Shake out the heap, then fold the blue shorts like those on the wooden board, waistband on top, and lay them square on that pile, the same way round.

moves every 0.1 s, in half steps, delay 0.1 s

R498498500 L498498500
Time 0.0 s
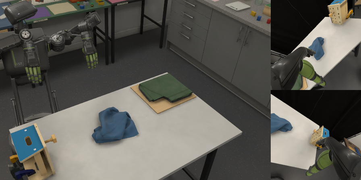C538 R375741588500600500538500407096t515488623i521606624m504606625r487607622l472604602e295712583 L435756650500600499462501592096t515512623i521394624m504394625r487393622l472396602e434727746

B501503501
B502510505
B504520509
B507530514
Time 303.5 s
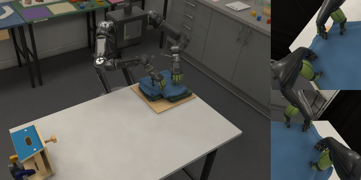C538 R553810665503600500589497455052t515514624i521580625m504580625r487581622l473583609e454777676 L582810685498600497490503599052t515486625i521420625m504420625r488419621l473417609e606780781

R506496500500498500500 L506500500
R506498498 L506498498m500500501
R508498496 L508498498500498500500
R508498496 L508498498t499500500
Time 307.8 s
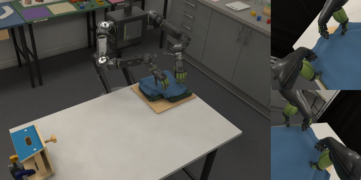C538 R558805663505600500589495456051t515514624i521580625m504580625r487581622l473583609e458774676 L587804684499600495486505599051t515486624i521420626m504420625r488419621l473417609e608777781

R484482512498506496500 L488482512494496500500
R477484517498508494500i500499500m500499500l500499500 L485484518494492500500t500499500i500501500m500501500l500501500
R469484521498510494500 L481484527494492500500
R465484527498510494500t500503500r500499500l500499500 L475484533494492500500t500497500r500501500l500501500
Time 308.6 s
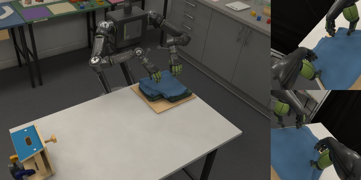C538 R545799672513599495583486446045t515518624i521578625m504579625r487580622l473581609e446775676 L579798695501599486475514596044t515482624i521423625m504422625r488420622l473419609e610779787

R463494531498508496500 L473494537494492500500
R467498529498510496500e470500503 L475496533496494500500
R469500525498510496500 L477500531498494500500
R473504525500508498500 L479502529496492500500i500501500
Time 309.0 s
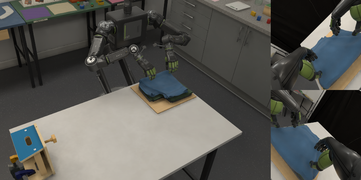C538 R538798677516598492579482441047t515516624i521578625m504578625r487579622l473581609e439776677 L574797701502598482470518594047t515484624i521422625m504422625r488421622l473419609e610781790

R475506525500508498500 L479504527496492500500
R475508525498508498500 L479508527498494500500
R475510523498508498500 L479510527498494500500e498508506
R475514523498508496500 L479514527496492500500
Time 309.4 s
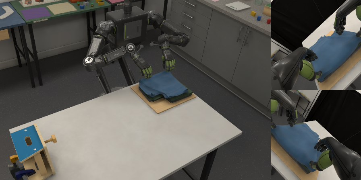C538 R532800683518598489574479435047t515516624i521578625m504578625r487579622l473581609e435778679 L569799708503598479464520591047t515484624i521423625m504422625r488421622l473419609e609784792

R477516525500508496500 L481516525496492498500
R483512519500508498500 L485512518498494498500
R492504508 L492504510
hold
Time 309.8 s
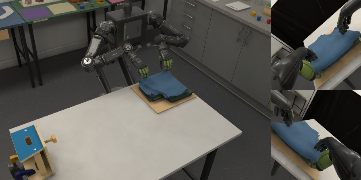C538 R528803687520597488569477431047t515516624i521578625m504578625r487579622l473581609e431781681 L565802712505597477460523589047t515484624i521423625m504422625r488421622l473419609e608787793

hold
R502506500 L500506500
R502514498 L502514498
R502516496 L504516498
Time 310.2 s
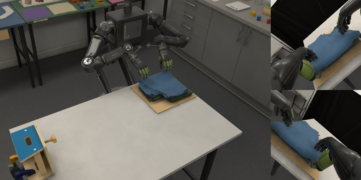C538 R528804687520597488569477431047t515516624i521578625m504578625r487579622l473581609e432781681 L565803712505597477460523589047t515484624i521423625m504422625r488421622l473419609e607788793

R504514496 L504514498
R504514498 L502512496
R504512496 L502510496
R504510496 L502510496
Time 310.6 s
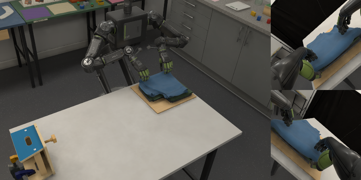C538 R529808685520597488569478431047t515516624i521578625m504578625r487579622l473581609e431783682 L566807710505597477460523589047t515484624i521423625m504422625r488421622l473419609e607789795

R504508496 L504510498
R502508496 L504508498
R502508496 L502506496
R502506496 L502506496
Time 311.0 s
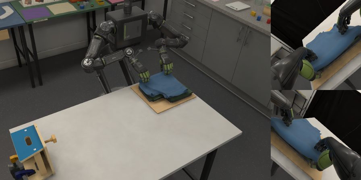C538 R530811684520597488569478431047t515516624i521578625m504578625r487579622l473581609e431784682 L567809709505597477460523589047t515484624i521423625m504422625r488421622l473419609e607790796

R504504498t500504500i500496500m500497500r500496500l500496500 L504506496t500497500i500503500m500504500r500504500l500504500
R504500498498500498500t500507500m500498500r500494500l500494500 L504502498496500500500t500493500i500504500m500502500r500506500l500506500
R502498498496500496500t500504500i500496500m500496500l500497500 L502498498494500498500t500496500i500504500m500504500r500504500l500504500
R500496498494500494500t500504500m500499500r500495500l500495500 L502496500494500496500t500499500i500501500m500501500r500506500l500505500
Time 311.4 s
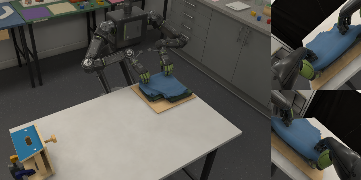C538 R531812683521597487569476432040t515520624i521575625m504575625r487574622l473576609e431784683 L568810708505597476460524588040t515480624i521426625m504424625r488425622l473424609e606790796

R500498498494500494500t501515497i500491499m500495499r500495500l500495500 L500498500494500496500t501489498i500507499m500504499r500505500l500505500
R498498498496500496500t502527492i500485497m500492498 L500498500494500498500t502477494i500513497m500507498
R498498500496500496500t502528491i500484496m500490498r500496500l500496500 L502498502494500498500t503471491i500516496m500509498r500503500l500503500
R500498500496500496500i500488497m500491499r500495500l500495500 L502498502494500498500t502478492i500513497m500509498r500504500l500504500
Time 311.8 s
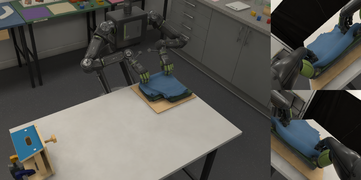C538 R531811682524596484568471433012t516539620i521563624m504568624r487569622l473571609e429785684 L569810708507596472460529587016t516464621i521436623m504431624r488431622l472429609e606791798

R500498500494500494500t501509497r500494500l500494500 L500498502494500498500t501487495i499510497m500507499r500505500l500505500
R498498500494500494500t501506499i499492499r500495500l500495500 L500500502494500496500t501491497i499511497r500505500l500505500
R498500502494500494500t500504499m500496499r500495500l500496500 L500500502492500496500t501492498i499510498m501505500r500505500l500504500
R498500500494500494500t500503500i500494499m500497500l500496500 L500500504492500496500t501493498r500504500l500504500
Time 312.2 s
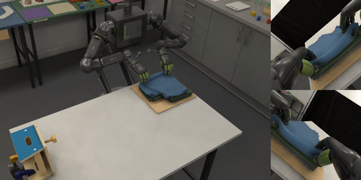C538 R531811682528594480567466434006t517542620i521562624m504563624r487563622l472565609e428786685 L569810707509594467461534586006t517457619i521437624m504436623r488436622l472435609e606792799

R498498500494500494500t500502500r500496499 L500500504492500496500r500504500l500503500
R498500500494500494500t500502500l500497500 L500500502492500496500t500492498m500505499r500504500l500503500
R498500500492500492500t500504499i500494498m500497499 L500500502490500496500i500510497
R498500500490500490500t500505499i499493499r500498500e488502506 L500500504488500494500t501490497i500511497m500505499l500502500e500502514
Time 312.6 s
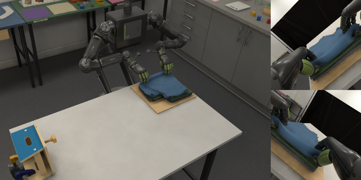C538 R531812682532592476565460435007t517540621i521562625m504562624r487559622l472561609e426787686 L569810708512592462462540584005t517458620i520438624m504438624r488439622l472438609e606793802

R498500502490500490500t500508497i499492498m500497499l500499500 L500500504488500494500t501488495i500512496m500505498r500503499
R498500502490500490500t500513495i499489497m501495499 L500500504486500494500t501487495i500513496m500506498l500502500
R496500502490500488500t501514495i500489496r500498500l500499500 L498502504486500492500r500503499
R496500502488500486500l500499500 L498502504484500493500t501486495i499514496m500506498
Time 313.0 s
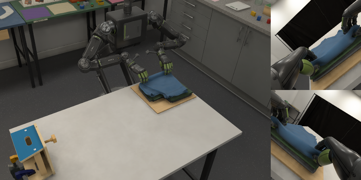C538 R531812681539586468562450439005t517541621i521561625m504560624r487558622l472559609e423788688 L569810708516586452464551579004t517458621i521438625m504439625r488441622l472441609e605794805

R496500502488500488500t500512495m500495498r500497500l500498500 L498502504484502495500r500504499l500501500
R498500502492500494500t500510496 L498500504490502496500t500488496i499513496
R500500500t499508497i499490497m500496499 Lt500490496l500502500
Rt499507498i499491498 Lt500493497i500511496m500505498r500504499
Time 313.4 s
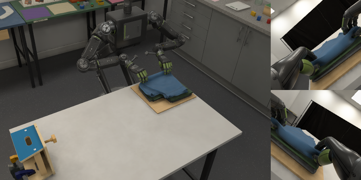C538 R530811682545581462558441443005t517541622i521561625m504560625r487557622l472557609e420791691 L569810708519581444467559574004t517458622i521438626m504439625r487442622l472442609e604796810

Rt500510497i499490497m500496499 Lt500490496i500512496m500506498
Rt501520491i499484494m500493497l500499500 Lt501481491i499517494m500508497
Rt501523489i499482493m500492496r501498499 Lt501479490i499518493
Rm500491496 Lm501508496
hold
Rl500499500 Lt501479490m501509496
Rt502523489r500497499
Ri499481493 Lt501479490i498518493l501501500
hold
R500498500 L500498500
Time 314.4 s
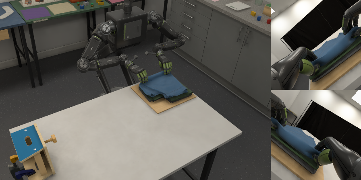C538 R530812682545581463558442443004t517542622i520561626m503559625r487555622l472555609e420791691 L569810708519581444467559574003t517458621i521439626m504440625r487443622l472444609e604796810

R502490498m501491497 L504492496
R504482494 L506482494502498500500
R506478492502500500500l500499500 L508476492
R508474490t502524489m501491496r500497500 L510474488502500502500
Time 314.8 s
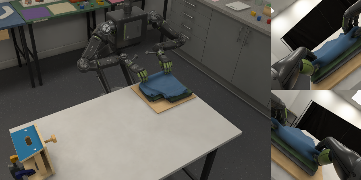C538 R531809681545581463558442443004t517542622i520561626m504559625r487555622l472555609e421790690 L570808707519581445467558574003t517458621i520439626m504440625r487443622l473444609e604796808

R510472488502500502500 L510474488502500502500
R512470486i500480493 L512470486
R512468486i500480492m501490496l500499500 L511468484502500500500
R511466484502502502500 L513466482e511478476
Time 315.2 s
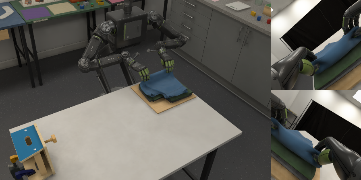C538 R533804678544582464559443442004t518542623i522561626m504559626r487554623l472554609e423788687 L572802704518582446466557575003t517458621i520439626m504441625r487444622l473444609e606793805

R515462482t501525488i498480492 L515464480502500502500e513472476
R517460479502500502500 L517462477504500502500
R519456475502500504500 L519456473504500502500r500503500
R521452469502500502500r500497499e527468475 L523452471504498502500i500519493
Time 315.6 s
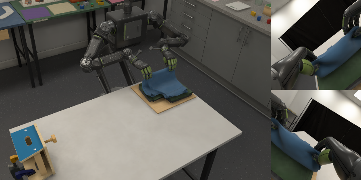C538 R537796673542584465560446441004t518541623i522560626m505559626r487554623l472554609e428784684 L575795699517584448466554577003t517458621i520439626m504441625r487444622l473444609e609788799

R525450467504500502500 L525450469
R525450467 L525450467504500500500r501502499
R525450465502500502500r501498499 L527450465504500500500t501478490
R525450465502500504500 L527452465504500502500
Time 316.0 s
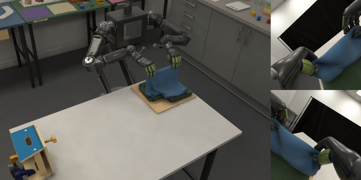C538 R542787666541585467560448440004t518541623i522560626m505558626r487553622l472554609e434778679 L580786693517586451465552578003t518458622i522439626m504441625r487444623l473444609e610782792

R527452465504500504500m500490495 L527452465504500502500
R529454465504500504500 L529454465504500502500m500509496r500503499l500501500
R529454463504500504500 L529454465504500502500e503462472
R529454463504500504500 L531456463506500502500
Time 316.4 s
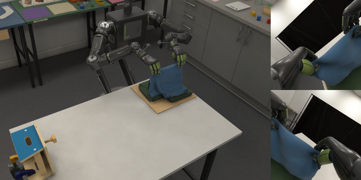C538 R549776657537588470563453438004t518541623i522560626m505558626r487553622l472554609e442772675 L587775683515588455464547580003t518458622i522439626m504440625r487445623l473445609e611775785

R529456463504500504500 L531456463506500502500
R529458463504500504500 L529456465504498502500
R527458467504500504500 L527458469504498502500
R523458471502500504500 L527460471506500502500
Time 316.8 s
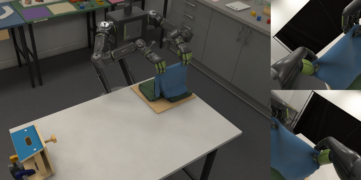C538 R556767648534591474564458436004t518541623i522560626m504558626r487553622l472554609e451765673 L594766675513590459463543582003t518458622i522439626m504441625r487445622l473445609e611767778

R521462473502500502500e528466495 L523462473504500502500
R521464475502500502500e528468497 L521464477502500502500m500509496
R519464477502500502500 L519466479502500500500t501477489
R519466479 L519466479502498500500
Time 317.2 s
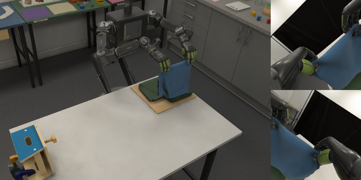C538 R561760642531592477566461435004t518541623i522560626m504558626r487553622l472554609e458758672 L599758669511592462462539584003t518458622i522439626m504441625r487445622l473445609e609761773

R517468479502500502500 L519468481502498500500i498519493
R515470480 L519468483502500500500m501509496
R515470484502502502500 L517468483502500502500
R513470484502502502500 L516470486504500502500
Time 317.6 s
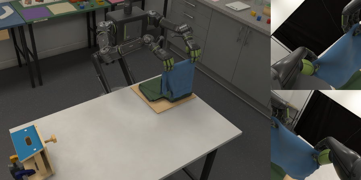C538 R565754638530593478566463435004t518541623i523560626m504558626r487553622l472554609e465753672 L603752665510593464462537585003t518458622i523439626m504441625r487445622l473445609e607755768

R514472486502500502500 L514472488m500510496
R512476490 L512476490502498500500
R506484496 L506486496i497520492
R500492500500500500500 L502492502r500503499l500501500
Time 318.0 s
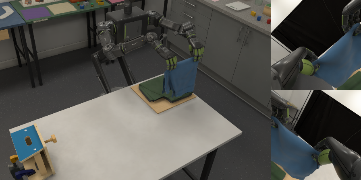C538 R568749634528594480567466434004t518541623i523560626m504558626r487553622l472554609e471748673 L606747661509594467461534586003t518459622i522440626m503442625r487445622l473445609e604750764

hold
hold
hold
hold
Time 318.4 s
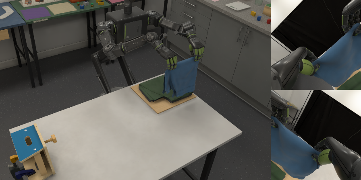C538 R568748635528594480567466434004t518541623i523560626m504558626r487553622l472554609e471748673 L606747662509594467461534586003t517459622i519440626m503442625r487446622l473446609e604749764

hold
hold
hold
hold
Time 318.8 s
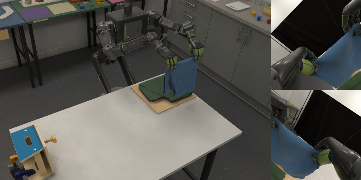C538 R568748634528594480567466434004t518541623i523560626m504558626r487553622l472554609e471748673 L606747661509594467461534585003t517459622i519440626m503442625r487446622l473446609e604750764

hold
hold
hold
hold
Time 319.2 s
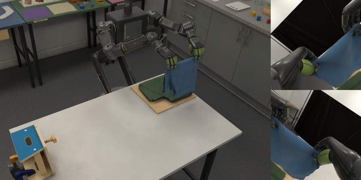C538 R568749634528594480567466434004t518541623i523560626m504558626r487553622l472554609e471748673 L606747662509594467461534585003t517459622i519440626m503442625r487446622l473446609e604750764

hold
hold
hold
hold
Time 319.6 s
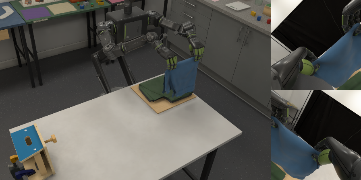C538 R568749634528594480567466434004t518541623i523560626m504558626r487553622l472554609e471748673 L606747662509594467461534585003t517459622i519440626m503442625r487446622l473446609e604750764

hold
hold
hold
hold
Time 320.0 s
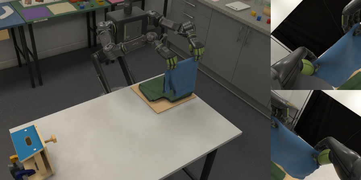C538 R568749634528594480567466434004t518541623i523560626m504558626r487553622l472554609e471748673 L606747662509594467461534585003t517459622i519440626m503442625r487446622l473446609e604750764

hold
hold
hold
hold
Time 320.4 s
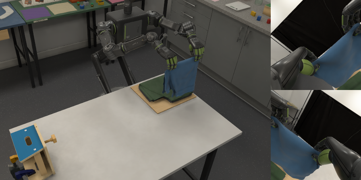C538 R568749634528594480567466434004t518541623i523560626m504558626r487553622l472554609e471748673 L606747662509594467461534585003t517459622i519440626m503442625r487446622l473446609e604750764

hold
hold
hold
hold
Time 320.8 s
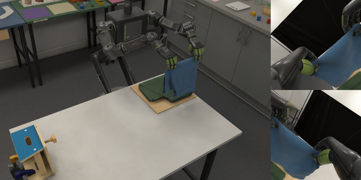C538 R568749634528594480567466434004t518541623i523560626m504558626r487553622l472554609e471748673 L606747662509594467461534585003t517459622i519440626m503442625r487446622l473446609e604750764

hold
hold
hold
hold
hold
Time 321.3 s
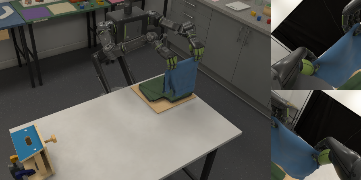C538 R568749634528594480567466434004t518541623i523560626m504558626r487553622l472554609e471748673 L606747662509594467461534585003t517459622i519440626m503442625r487446622l473446609e604750764

hold
hold
hold
hold
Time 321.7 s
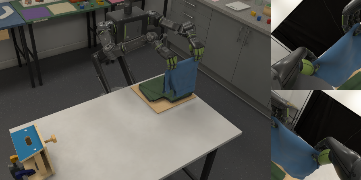C538 R568749634528594480567466434004t518541623i523560626m504558626r487553622l472554609e471748673 L606747662509594467461534585003t517459622i519440626m503442625r487446622l473446609e604750764

hold
hold
hold
hold
hold
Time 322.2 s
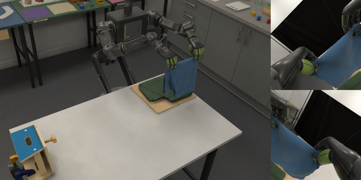C538 R568749634528594480567466434004t518541623i523560626m504558626r487553622l472554609e471748673 L606747662509594467461534585003t517459622i519440626m503442625r487446622l473446609e604750764

hold
R498502502 L498502502
R498508502 L498508502
R496510500 L500512502
R498510502 L500510504
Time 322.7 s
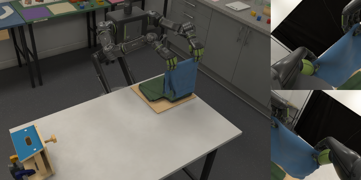C538 R568750634528594480567466434004t518541623i523560626m504558626r487553622l472554609e471748673 L606748661509594467461534585003t517459622i519440626m503442625r487446622l473446609e604750764

R498510502 L498510504
R496510502 L498512504
R496510504 L498512506
R494510506 L496510508e506502510
